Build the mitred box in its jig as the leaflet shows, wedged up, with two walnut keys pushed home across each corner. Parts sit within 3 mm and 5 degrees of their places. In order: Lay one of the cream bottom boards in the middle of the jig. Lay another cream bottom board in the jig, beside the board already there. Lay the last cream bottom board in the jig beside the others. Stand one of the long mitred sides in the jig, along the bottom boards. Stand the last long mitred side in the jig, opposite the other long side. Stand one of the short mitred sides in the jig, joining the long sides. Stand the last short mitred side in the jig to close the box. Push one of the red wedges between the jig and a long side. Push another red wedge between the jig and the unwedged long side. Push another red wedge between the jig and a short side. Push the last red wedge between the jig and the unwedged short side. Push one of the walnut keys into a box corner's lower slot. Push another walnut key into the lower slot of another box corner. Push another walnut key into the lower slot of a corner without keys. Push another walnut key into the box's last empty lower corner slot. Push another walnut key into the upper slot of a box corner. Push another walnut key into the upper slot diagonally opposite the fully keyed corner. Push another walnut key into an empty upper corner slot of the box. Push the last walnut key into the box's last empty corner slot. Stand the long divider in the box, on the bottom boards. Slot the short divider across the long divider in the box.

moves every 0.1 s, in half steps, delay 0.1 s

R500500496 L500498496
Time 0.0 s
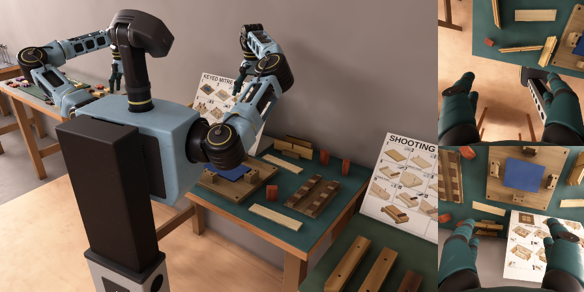C529 R527620563500600500412500548112t519434631i519566631m481566631r481434631e537578487 L404620580500600500588500452112t519566631i519434631m481434631r481566631e346577530

R500496496 L500494496
R500486496e498488504 L500486496e502484502
R500470496e498474502 L500472496e502470502
R500456496e498458502 L500456496e502454502
R500442496e496450504 L500442496e504444500
R500432496e494444503 L500432496e506436501
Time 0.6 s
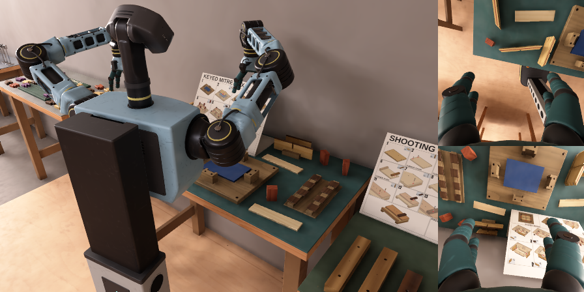C529 R527616563500600500412500548112t519434631i519566631m481566631r481434631e537574487 L403616580500600500588500452112t519566631i519434631m481434631r481566631e346573530

R500432496e494442503 L500430496e506436501
R500438496e496444504 L500436496e504438500
R502444496e498446504 L502442496e504442502
R502444496e498446502 L502444498e504442502
R502446496e498446502 L502444498e504444502
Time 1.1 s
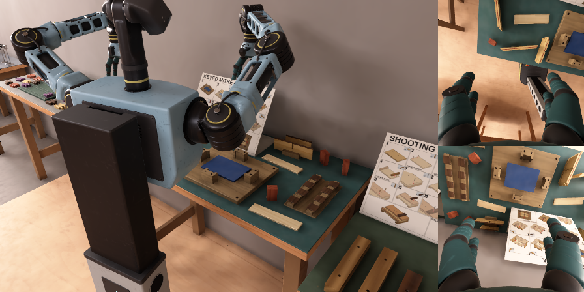C529 R527603563500600500412500548112t519434631i519566631m481566631r481434631e536563487 L403603580500600500588500452112t519566631i519434631m481434631r481566631e347561530

R500446496e498448502 L500444496e502444502
R500444496e498448502 L500444496e502444500
R500444496e498448504 L500444496e502444500
R500444496e498448502 L500444496e502444502
R500444496e498446502 L500444496e502442502
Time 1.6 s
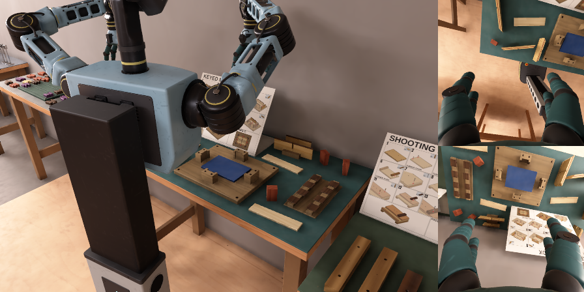C529 R527592563500600500412500548112t519434631i519566631m481566631r481434631e536551487 L404592580500600500588500452112t519566631i519434631m481434631r481566631e347549530

R500450496e500446502 L500450496e502444502
R500460496e504452500 L500460496e500450502
R500476496 L500474496
R500488496
hold
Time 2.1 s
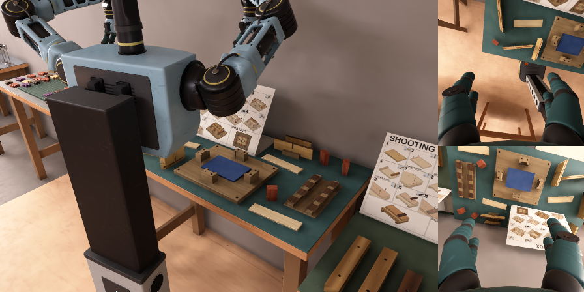C529 R527583563500600500412500548112t519434631i519566631m481566631r481434631e537541487 L404582580500600500588500452112t519566631i519434631m481434631r481566631e346539530

hold
B501501499
B506507496
B513516490
B522526484
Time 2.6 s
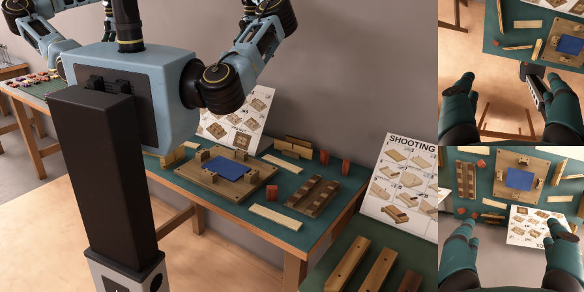C529 R528582563500600500413500549112t519434631i519566631m481566631r481434631e536540488 L404581581500600500587500451112t519566631i519434631m481434631r481566631e346539532

B529535479
R495502512 B535541475
B540545473
B542548471
B541548471
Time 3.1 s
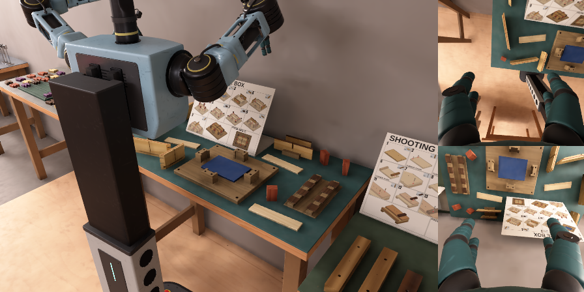C529 R528583582500600500417500556112t519434631i519566631m481566631r481434631e530541504 L406582611500600500583500444112t519566631i519434631m481434631r481566631e345538563

B539545472
B535541475
B530535478
B523527484
B514517490
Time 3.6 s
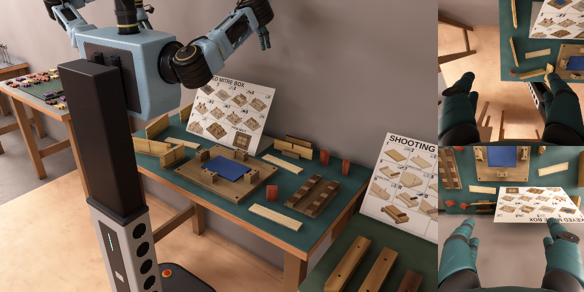C529 R530582601500600500423500564112t519434631i519566631m481566631r481434631e526540523 L412582641500600499577500436112t519566631i519434631m481434631r481566631e346539600

B506507496
hold
hold
hold
hold
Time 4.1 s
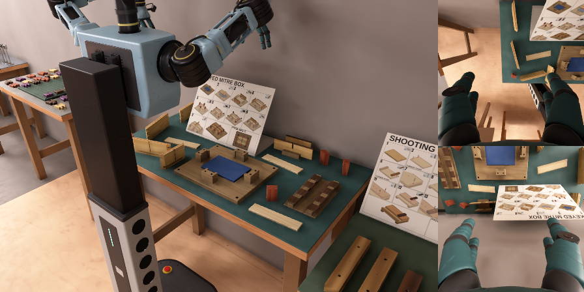C529 R531582602500600500424500565112t519434631i519566631m481566631r481434631e526540526 L413581643500600500576500435112t519566631i519434631m481434631r481566631e347539607

hold
hold
hold
hold
hold
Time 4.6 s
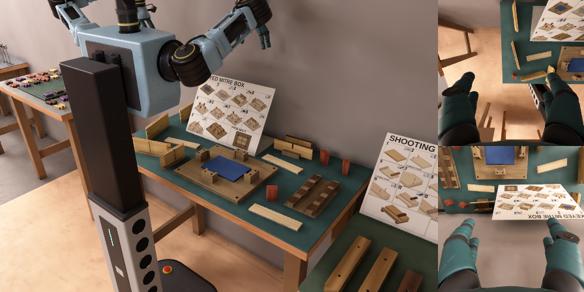C529 R531582603500600500424500565112t519434631i519566631m481566631r481434631e525540527 L413582645500600500576500435112t519566631i519434631m481434631r481566631e347539607

hold
hold
hold
hold
hold
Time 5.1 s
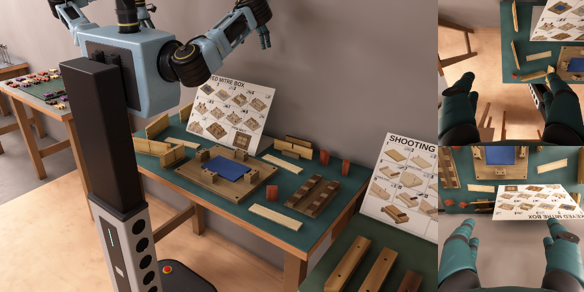C529 R531582603500600500424500565112t519434631i519566631m481566631r481434631e525540527 L413582645500600500576500435112t519566631i519434631m481434631r481566631e347539607

hold
hold
hold
hold
hold
hold
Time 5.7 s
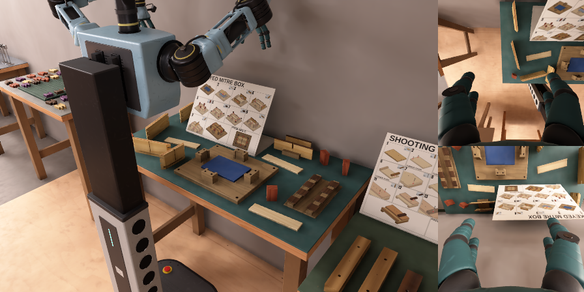C529 R531582603500600500424500565112t519434631i519566631m481566631r481434631e525540527 L413582645500600500576500435112t519566631i519434631m481434631r481566631e347539607

hold
R515548471500480500500t500512500i500488500m500488500r500512500
R526598450500460500500
R538636431500444500500t500511500i500489500m500489500r500511500
R543648423500438502500t500510499i500490499m500490499r500510499
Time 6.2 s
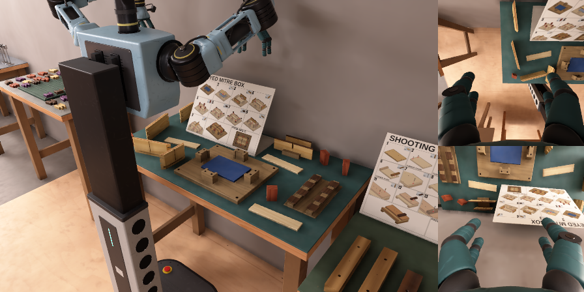C529 R533592599501600500416501555095t519445631i519556632m481556632r481444632e529542524 L413582645500600500576500435112t519566631i519434631m481434631r481566631e347539607

R543652421500436502500t500511498i500490500m500490500r500510500
R539652423500434502500t500511493i500489495m500489495r500511495
R537652425500436500500t500515485i500488488m500488488r500512488
R539652425500436500500t500510488i500485484m500485484r500515484
R539652425500436500500t500505493i500495492m500495492r500505492e526562452
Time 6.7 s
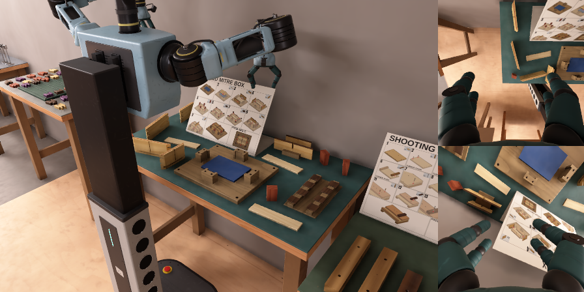C529 R542623584500600500401500511059t519464621i519539625m481539625r481461625e542555509 L413582645500600500576500435112t519566631i519434631m481434631r481566631e347539607

R541652425500436500500t500504495i500495493m500495493r500505493e520560460
R541652425500436500500t500501499i500501500m500501500r500499500e514556459
R541652425500436500500t500505498i500493498m500493498r500507498
R541652425502436500500t500501499i500498499m500498499r500502499
R541650425502436500500t500504498i500493497m500493497r500507497
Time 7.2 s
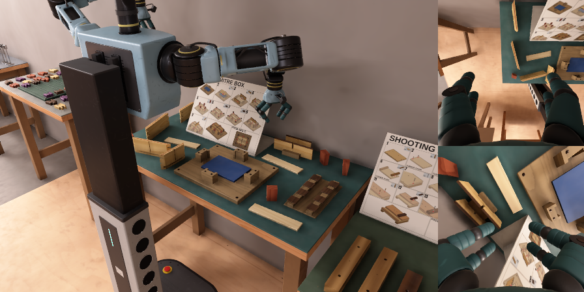C529 R551655569500600499406499466045t519470615i519531617m481531617r481469617e546568500 L413582644500600500576500435112t519566631i519434631m481434631r481566631e347539607

R538650427502438498500t500500499i500500499m500500499r500500499
R536646431500442498500t500499500i500500498m500500498r500500498
R527632448500456498500
R517614467502474498500i500501499m500501499r500499499
R507574485502488498500
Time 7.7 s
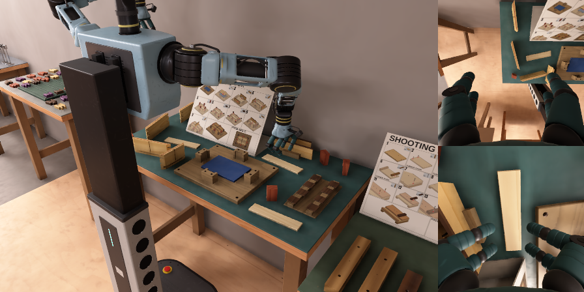C529 R558688556499600499428499431043t519470614i519530614m481530614r481470614e545584498 L413582644500600500576500435112t519566631i519434631m481434631r481566631e347539607

R503538494
hold
hold
hold
hold
hold
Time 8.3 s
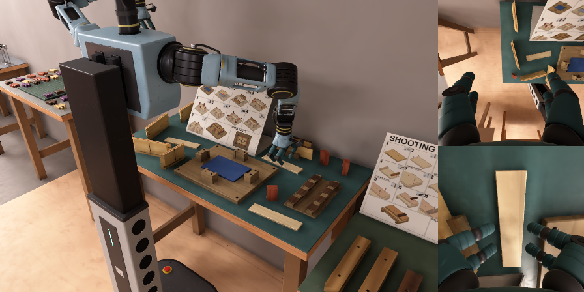C529 R559693555500600500429500430044t519470614i519530614m481530614r481470614e544587499 L413582644500600500576500435112t519566631i519434631m481434631r481566631e347539607

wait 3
R498500496
R498504496
R498508498
R498512498
R498512498
R498512498
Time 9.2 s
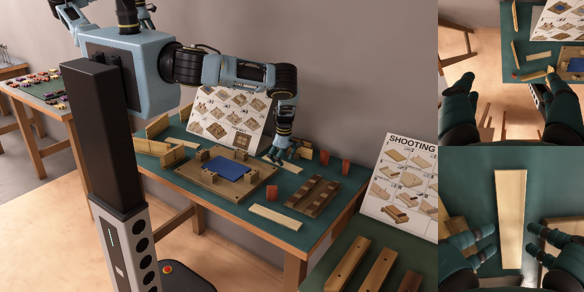C529 R559694555500600500429500430044t519470614i519530614m481530614r481470614e544588499 L413582644500600500576500435112t519566631i519434631m481434631r481566631e347539607

R498512500
R498510498
R498508498
R500508498
R500508498
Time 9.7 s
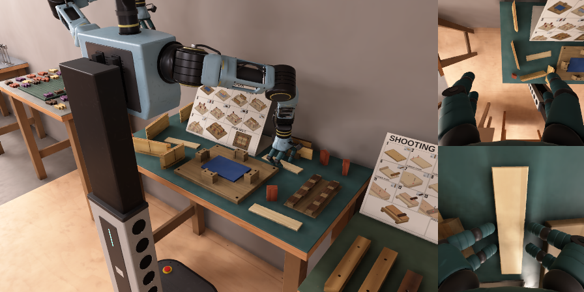C529 R558696555500600500429500430044t519470614i519530614m481530614r481470614e543590500 L413582645500600500576500435112t519566631i519434631m481434631r481566631e347539607

R500508498
R498508498
R498498498
hold
Rt500499500
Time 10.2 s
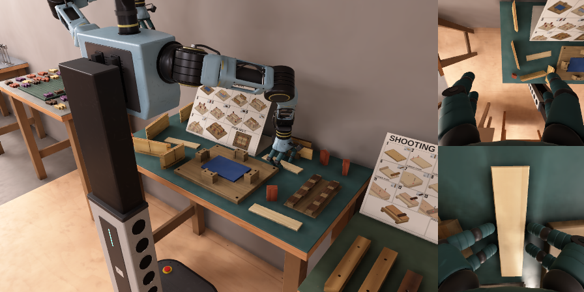C529 R558697555500600500429500430044t519470614i519530614m481530614r481470614e543591501 L413582644500600500576500435112t519566631i519434631m481434631r481566631e347539607

hold
hold
hold
R498502498t500504497i500496497m500496497r500504497
R500504498
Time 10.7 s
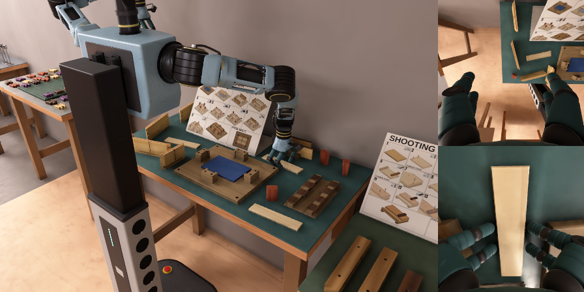C529 R558697555500600500429500430044t519470614i519530614m481530614r481470614e543590500 L413582644500600500576500435112t519566631i519434631m481434631r481566631e347539607

Rt500503497i500497497m500497497r500503497
Rt500502497i500498497m500498497r500502497
Rt500503498i500497498m500497498r500503498
Rt500501500i500499500m500499500r500503498
Rt500502499i500497499m500497499r500503499
R498500498t500503498i500495498m500495498r500504498
Rr500504499
Rt500503499i500496498m500496498
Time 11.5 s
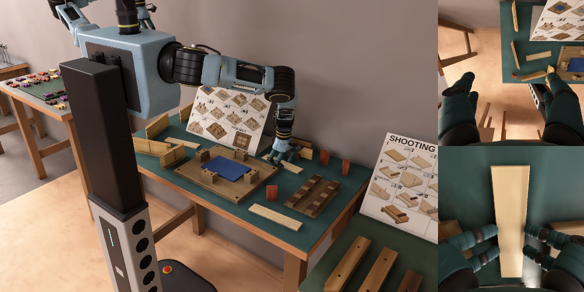C529 R558698555500600500429500430031t519476609i519524610m481524610r481476609e543591501 L413582644500600500576500435112t519566631i519434631m481434631r481566631e347539607

Rr500503499
hold
Rt500503499i500496498m500496498r500504498
Rr500504498
Rt500504499i500495498m500495498r500505498
hold
Rt500505498i500494497m500494497r500506497
Ri500493497m500493497r500507497
hold
Rt500506497i500492496m500492496r500508496
R498500498
R498496498t500507497i500490495m500490495r500510495
R498488498
R500478498t500508496i500489494m500489494r500511494
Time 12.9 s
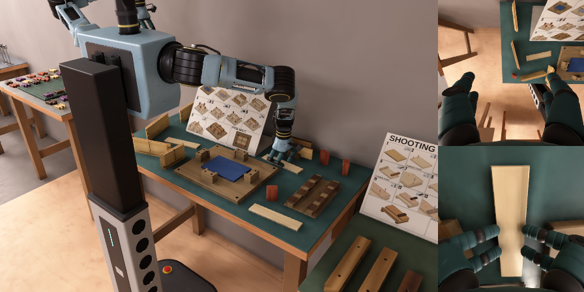C529 R558697555500600500429500430028t519478608i519522608m481522608r481478609e543591501 L413582645500600500576500435112t519566631i519434631m481434631r481566631e347539607

R486456495
R463428491500498500500t500508495i500487492m500487492r500512492
R435412484500496500500
R415410481500494500500t500509495i500486492m500486492r500513492
R400426475
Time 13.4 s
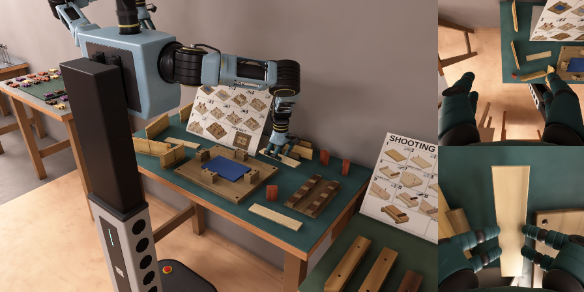C529 R554687554500600500430501429028t519478608i519522609m481522609r481478609e545583495 L413582645500600500576500435112t519566631i519434631m481434631r481566631e347539607

R386448474498496502500t500510494i500485490m500485490r500514491
R374468471498496502500
R368478470498494502500t500511493i500484489m500484489r500515490e502488498
R366482470
R366486470500496502500
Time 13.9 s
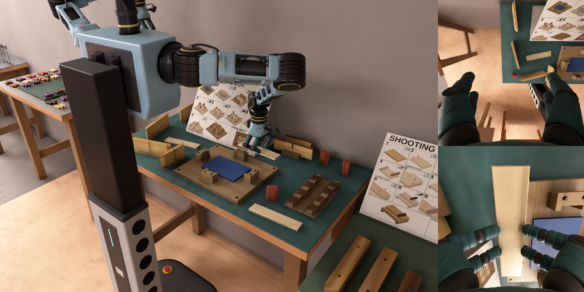C529 R528676549501600500432501426028t519478608i519522609m481522609r481478609e547577489 L413582644500600500576500435112t519566631i519434631m481434631r481566631e347539607

R370502471500496502500
R376524471500494502500
R398550477
R429568484e484548547
R461562489
